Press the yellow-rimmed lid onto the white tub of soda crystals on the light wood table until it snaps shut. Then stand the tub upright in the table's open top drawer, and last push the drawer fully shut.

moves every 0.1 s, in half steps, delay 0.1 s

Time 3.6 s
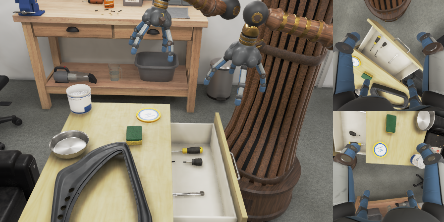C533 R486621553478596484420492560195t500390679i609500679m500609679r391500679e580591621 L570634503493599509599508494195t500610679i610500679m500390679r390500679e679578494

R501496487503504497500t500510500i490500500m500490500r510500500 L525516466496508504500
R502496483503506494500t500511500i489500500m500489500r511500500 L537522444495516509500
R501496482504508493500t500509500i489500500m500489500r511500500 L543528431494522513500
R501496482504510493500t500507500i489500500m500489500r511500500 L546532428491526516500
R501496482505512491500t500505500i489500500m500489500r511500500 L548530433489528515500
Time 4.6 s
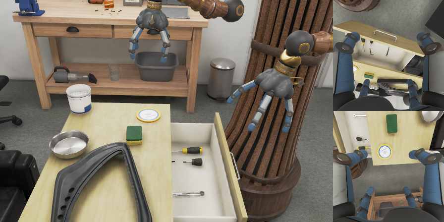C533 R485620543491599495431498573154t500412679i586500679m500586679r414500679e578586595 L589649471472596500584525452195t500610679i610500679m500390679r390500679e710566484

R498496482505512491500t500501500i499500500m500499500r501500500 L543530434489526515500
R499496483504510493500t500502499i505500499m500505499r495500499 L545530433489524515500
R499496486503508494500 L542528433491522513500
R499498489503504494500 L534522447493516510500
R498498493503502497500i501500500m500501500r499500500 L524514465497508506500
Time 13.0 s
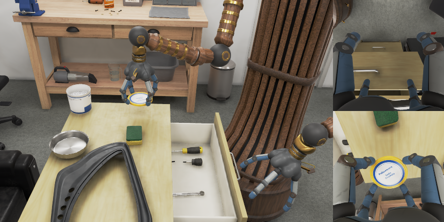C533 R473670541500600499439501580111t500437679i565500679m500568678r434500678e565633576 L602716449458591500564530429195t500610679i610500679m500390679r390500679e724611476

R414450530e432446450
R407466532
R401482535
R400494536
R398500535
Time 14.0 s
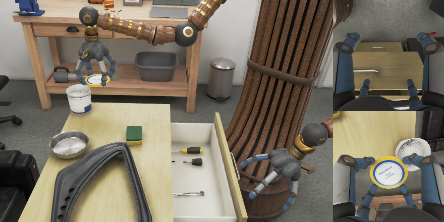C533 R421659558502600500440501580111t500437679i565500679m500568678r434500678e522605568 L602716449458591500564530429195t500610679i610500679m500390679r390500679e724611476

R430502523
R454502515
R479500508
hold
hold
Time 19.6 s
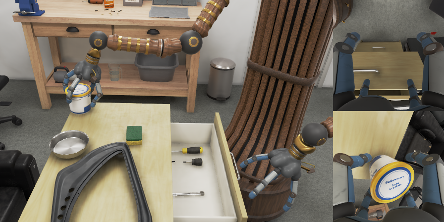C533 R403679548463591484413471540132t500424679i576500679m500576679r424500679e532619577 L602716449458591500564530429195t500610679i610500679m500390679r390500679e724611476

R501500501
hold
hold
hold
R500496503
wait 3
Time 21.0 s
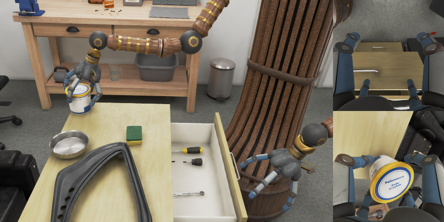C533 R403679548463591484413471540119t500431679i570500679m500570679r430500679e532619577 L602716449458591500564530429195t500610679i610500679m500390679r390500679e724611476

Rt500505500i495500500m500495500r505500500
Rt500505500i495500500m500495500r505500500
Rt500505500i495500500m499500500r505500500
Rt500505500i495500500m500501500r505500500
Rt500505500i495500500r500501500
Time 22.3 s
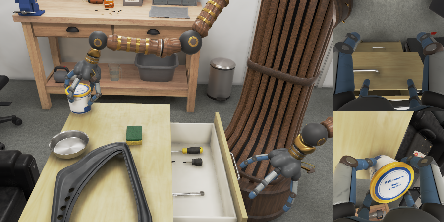C533 R403679548463592485413472540103t500441679i560499679m500564678r438499679e532619577 L602716449458591500564530429195t500610679i610500679m500390679r390500679e724611476

R526418489499496501500
R553420480499492501500
R579448469500488500500
R592478462501482499500
R596492460500478500500
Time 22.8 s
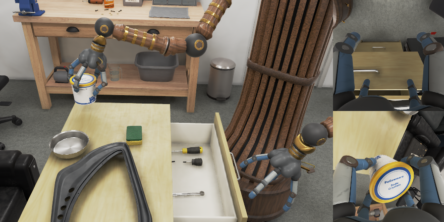C533 R414663543463591482411471535103t500441679i559499679m499564678r438499679e540623575 L602716449458591500564530429195t500610679i610500679m500390679r390500679e725611476

R596496460500476500500
R597498458501474499500e556530513
R597496458501472499500e552526514
R597496461499472499500e546526520
R596496460499470499500
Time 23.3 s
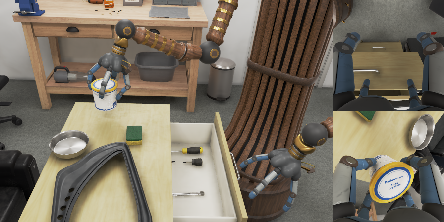C533 R440662531468591475405471513103t500441679i559499679m499564678r438499679e556633580 L602716449458591500564530429195t500610679i610500679m500390679r390500679e724611476

R596496460500470497500
R596496460501468499500
R596496460500468500500t500511497i487500497m502487498r516502497
R596496460499468499500
R594496461499468499500
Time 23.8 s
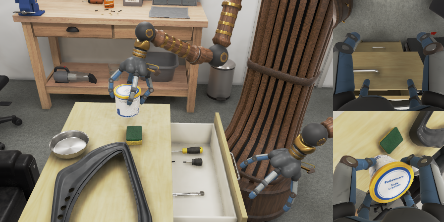C533 R467662519476591467406470486103t500441679i559499679m500564678r438499679e568639588 L602716449458591500564530429195t500610679i610500679m500390679r390500679e724611476

R594496461500468497500
R594496461500468497500
R596496460499468499500
R596496460499470499500
R593494460500472500500
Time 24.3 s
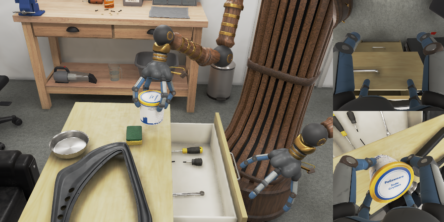C533 R493663507488591461414471458103t500441678i560499679m500564678r438500679e574643594 L602716449458591500564530429195t500610679i610500679m500390679r390500679e724611476

R593494460500474500500
R594496461500476497500
R594496461500478497500
R592508462499482499500
R583528465499486499500
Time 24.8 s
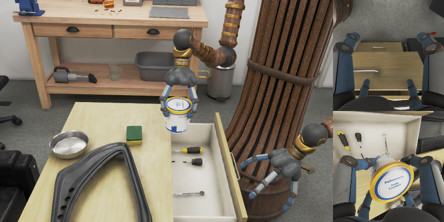C533 R520663495498592460426471439103t500441678i560499679m500564678r438500679e579644597 L602716449458591500564530429195t500610679i610500679m500390679r390500679e724611476

R567552474499490499500r515500497
R542576484
R518592495
R504598501
R499598504
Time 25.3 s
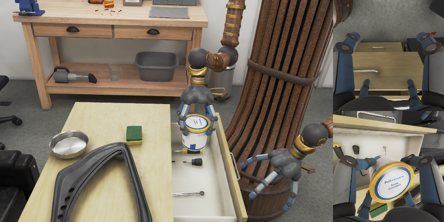C533 R535681487501592460431472434103t500441678i560499679m500564678r438499679e583646604 L602716449458591500564530429195t500610679i610500679m500390679r390500679e724611476

R499600504499500501500
R499596504
R497592506
R496578504
R496556504
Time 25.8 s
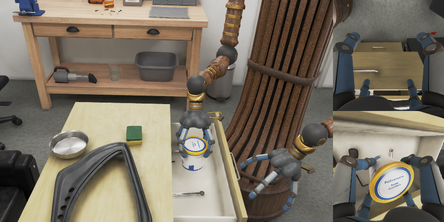C533 R536709487501592460431471433103t500441678i560499679m500564678r438499679e583647608 L602716449458591500564530429195t500610679i610500679m500390679r390500679e724611476

R496530504
hold
hold
hold
hold
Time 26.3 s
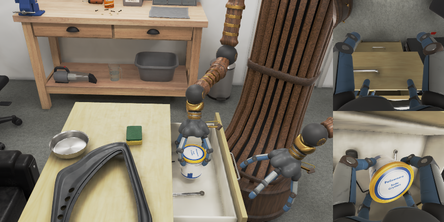C533 R535718488501591460431471434103t500441678i560499679m500564678r438499679e583647609 L602716449458591500564530429195t500610679i610500679m500390679r390500679e724611476

hold
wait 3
R497508503
R497526503501500499500
R499534501
R499532501
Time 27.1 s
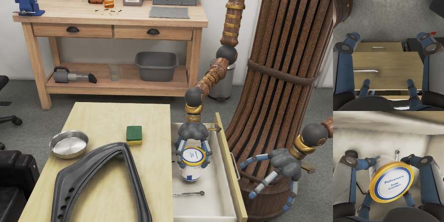C533 R535723488501592460431472433103t500441678i560499679m500564678r438499679e583647608 L602716449458591500564530429195t500610679i610500679m500390679r390500679e724611476

R499524504
R499516504
R500510503
R500508503
R500502503
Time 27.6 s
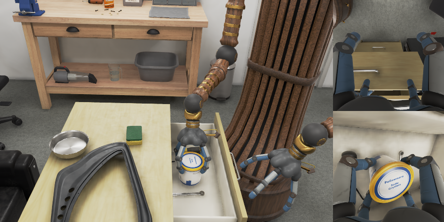C533 R534730488501592460431472433103t500441678i560499679m500564678r438499679e582646606 L602716449458591500564530429195t500610679i610500679m500390679r390500679e724611476

R500498503i487501498r515499497
hold
R500496503500500500500
hold
R499500501
R499506501
R500494503
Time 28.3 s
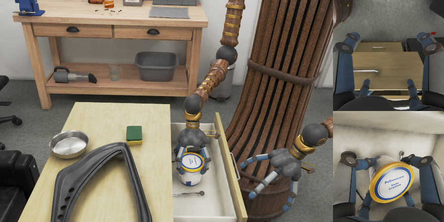C533 R534730487501592460431472433103t500441678i560499679m501563678r438499679e582646606 L602716449458591500564530429195t500610679i610500679m500390679r390500679e724611476

hold
hold
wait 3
R500496503t500508499i489501498m500490499r512499498
R499502501t500503499i496500499m500496499r505500499
Rt500499500i501500500m500501500r499500500
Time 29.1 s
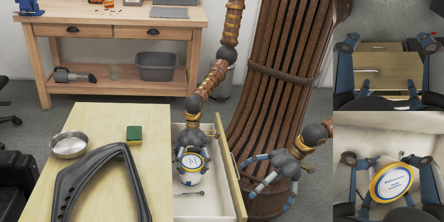C533 R535730487501592461431472433103t500441678i560499679m500564678r438499679e582646606 L602716449458591500564530429195t500610679i610500679m500390679r390500679e724611476

Rt500499500i501500500m500501500r499500500
Rt500498500i501500500m500501500r498500500
Rt500498500i502500500m500502500r498500500
R502498504t500494500i506500500m500505500r495500500
R500496503t500489500i512500500m500510500r490500500
Rt500485500i515500500m499513500r486500500
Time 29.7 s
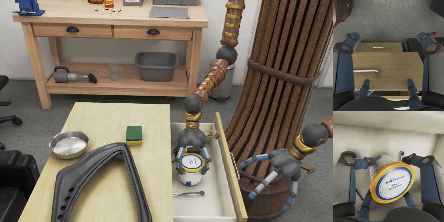C533 R534731488501592461431472433111t500437678i564499679m501568678r435500679e582646606 L602716449458591500564530429195t500610679i610500679m500390679r390500679e724611476

R499496501i510501500m499509500r490500500
R501496501m500503500
R501492501
R500476503
R500456503
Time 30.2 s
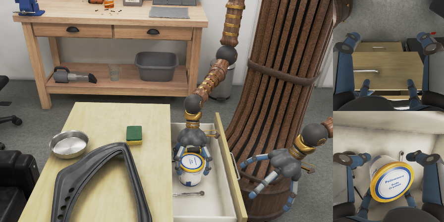C533 R534730487501592460431472433136t500422678i577500679m500579679r422500679e582646606 L602716449458591500564530429195t500610679i610500679m500390679r390500679e724611476

R500434503
R501416501
R501404501
R499400501
R499400501
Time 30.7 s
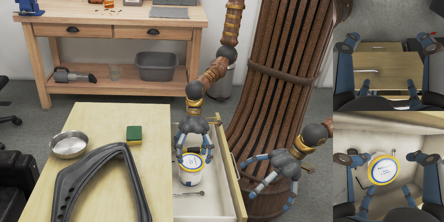C533 R535710488501592460431472434136t500422678i578500679m500578679r422500679e583647608 L602716449458591500564530429195t500610679i610500679m500390679r390500679e724611476

R500402503 L497498503
R499404516 L485498502
R497412533 L469500502
R496434561 L460500502
R494458584 L453500504499500501500
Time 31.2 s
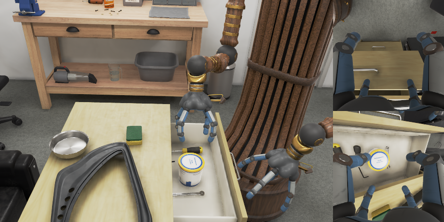C533 R535684491501592460431472434136t500422678i578500679m500578679r422500679e582647607 L599716449458591500564530429195t500610679i610500679m500390679r390500679e721612475

R493476597 L442500501
R495486601 L428500502500500503500
R494492602 L409504502500500503500r497497499
R494494599 L400504501499500504500m497498500
R493494597 L395504502r496496499
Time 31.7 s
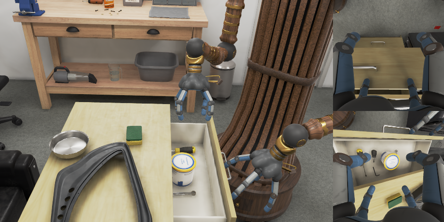C533 R534677516501592460431471434136t500422678i578500679m500578679r422500679e585648627 L582717449456590500563532429195t500610679i610500679m502391679r393502680e707616473

R494492589e508494569 L398504502499500504500m497499499
R496492570 L398504502m497499499r496497498
R498496547 L400504501497500503500
R498498526 L401502502499500504500m499499500
L405502500499500504500r497497499
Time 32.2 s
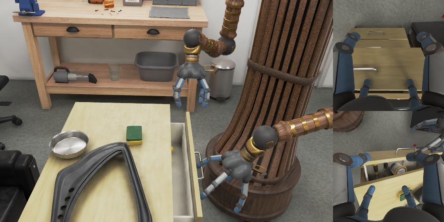C533 R533675536501592460431472434136t500422678i578500679m500578679r422500679e588647645 L554718449453588500562534429195t500610679i610500679m499390679r391500679e682618471

L416502500
L432502501499500501500
L452500502m501500500
L469498502499500501500m501501500
L480496501
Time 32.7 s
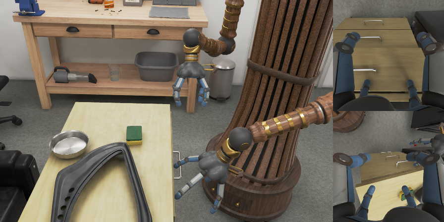C533 R532675537501592460431472433136t500422678i578500679m500578679r422500679e588647645 L533720449451587500562535430195t500610679i610500679m499389679r389499678e661617471

L486498501r499498500
L489498501
L489498501
L487500502
L487500502m499499500r498498499e477490495
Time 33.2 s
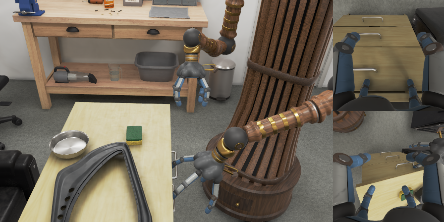C533 R533675537501592460431472433136t500422678i578500679m500578679r422500679e588647645 L529719449450587500562535430195t500610679i610500679m501391679r391500679e657616472

Le478488494
Lr495496498
R499500501 L493502502500502497500m495497499
Lm494496499r493495498
Lm494496498r492494497
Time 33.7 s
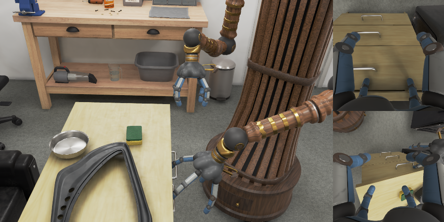C533 R533675537501592460431472433136t500422678i578500679m500578679r422500679e588647645 L528719449448586499561536430195t500610679i610500679m503393680r394502680e657615471

Lm493495498
Lm493495498r491493496
Lm492494498r490493496
R501502501 Lm492494498r490492496
L492500503m492494498r490492496
Lm491494498r489492496
hold
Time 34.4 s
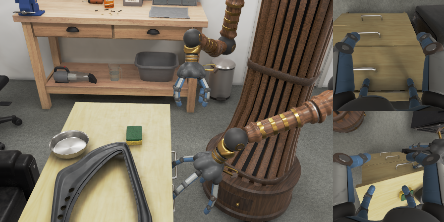C533 R533675537501592460431472433136t500422678i578500679m500578679r422500679e588647645 L528719449448586499561536429195t500610679i610500679m502392680r393501680e657616471

Lm491494497
L497498503r489492495
L513496504m491493497r488491495
L533488503
R500498503 L555480502
L569476501m504502501r502502501
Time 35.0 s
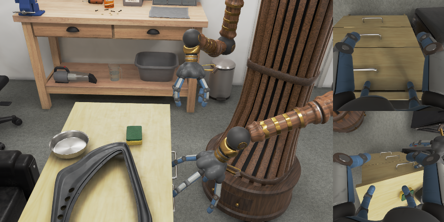C533 R532675537501592460431472434136t500422678i578500679m500578679r422500679e588647645 L533718449449586500561535429195t500610679i610500679m493385677r382493676e661616471

L571472499m507505502r508506503
L559474500r508506503
L541482502r506504502
L521490503
L507494501
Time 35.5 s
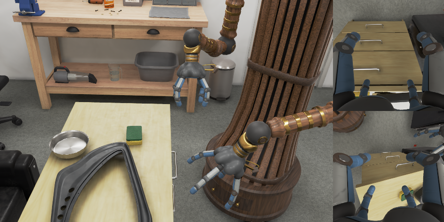C533 R533675537501592460431472433136t500422678i578500679m500578679r422500679e588647645 L548712449450586499561535429195t500610679i610500679m500390679r389499678e679618470

hold
hold
hold
hold
hold
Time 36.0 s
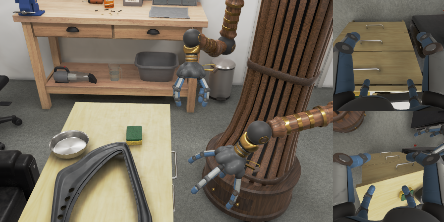C533 R532675537501592460431472433136t500422678i578500679m500578679r422500679e588647645 L548712449450587500561535429195t500610679i610500679m500390679r390500679e680618470

R501500501
hold
L501498501
hold
hold
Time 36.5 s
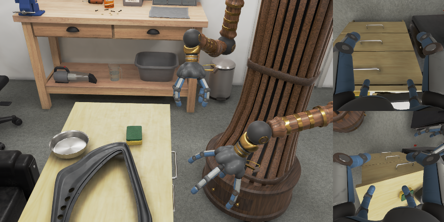C533 R533675537501592460431472433136t500422678i578500679m500578679r422500679e588647645 L548712449450587500561535429195t500610679i610500679m500390679r390500679e680618470

done
